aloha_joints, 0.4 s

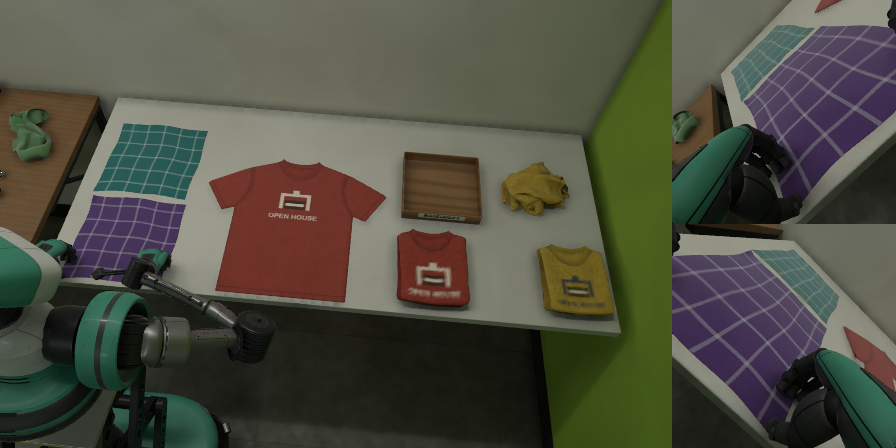R joints 37 55 -60 138 18 -80 63, 380 -107 815, 0 0 -100, 99 17 0, 32, tips 15 23 124, 21 70 125, 4 70 125, -12 71 122, -27 73 109. L joints 9 48 -32 140 15 -79 45, 378 141 815, 1 0 -100, -99 16 -1, 32, tips 15 -23 124, 21 -70 125, 4 -70 125, -12 -71 122, -27 -73 109. Torso joints 231. Base. Camera -387 -666 2262, 57 4 -82, 10 -99 2
[0.159, 0.835, -0.558, 2.446, 0.254, -1.387, 0.792, 0.34, 0.015, -0.023, 0.124, 0.021, -0.070, 0.125, 0.004, -0.070, 0.125, -0.012, -0.071, 0.122, -0.027, -0.073, 0.109, 0.644, 0.951, -1.054, 2.409, 0.318, -1.389, 1.102, 0.33, 0.015, 0.023, 0.124, 0.021, 0.070, 0.125, 0.004, 0.070, 0.125, -0.012, 0.071, 0.122, -0.027, 0.073, 0.109, 0.231, 0.000, 0.000, 0.000]

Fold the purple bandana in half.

[0.157, 0.837, -0.557, 2.443, 0.254, -1.381, 0.791, 0.28, 0.015, -0.026, 0.124, 0.021, -0.067, 0.125, 0.004, -0.067, 0.125, -0.012, -0.067, 0.122, -0.027, -0.069, 0.109, 0.640, 0.950, -1.058, 2.404, 0.312, -1.384, 1.103, 0.27, 0.015, 0.027, 0.124, 0.021, 0.066, 0.125, 0.004, 0.067, 0.125, -0.012, 0.067, 0.122, -0.027, 0.070, 0.109, 0.230, 0.000, 0.000, 0.000]
